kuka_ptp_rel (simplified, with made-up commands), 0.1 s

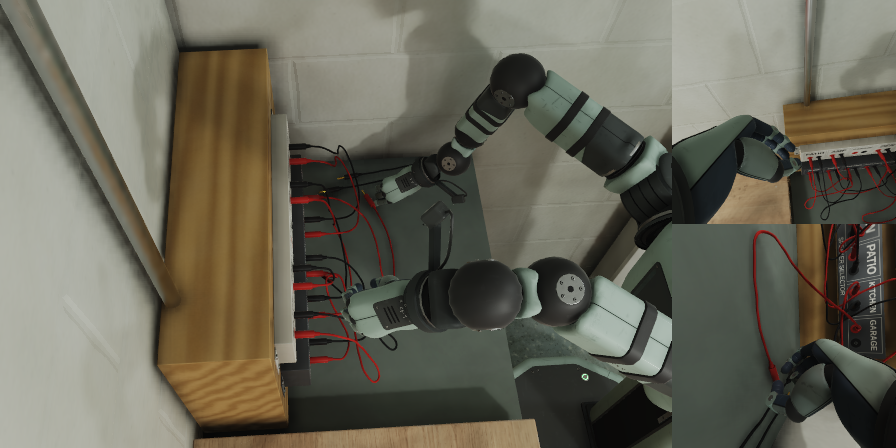R joints 116 36 -23 102 -37 28 -83, 485 -450 32, 26 -40 -88, 88 47 5, 6, tips 15 26 90, 15 53 91, 5 36 62, -8 34 55. L joints 153 -1 34 49 31 -63 29, 585 26 587, 4 -61 -79, -92 -33 20, 9, tips 13 -29 105, 18 -50 105, 3 -50 105, -10 -51 102. Torso joints 751. Base. Camera 639 380 1363, -2 -50 -87, -100 6 -1

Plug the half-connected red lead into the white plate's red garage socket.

R: PTP_REL {A1 -1.88, A2 -0.48, A3 1.73, A4 -1.96, A5 1.11, A6 1.49, A7 0.74}
R: GRIP(9.8)
L: PTP_REL {A1 0.08, A2 0.03, A3 0.04, A4 0.11, A5 0.03, A6 0.04, A7 0.00}
L: GRIP(8.9)
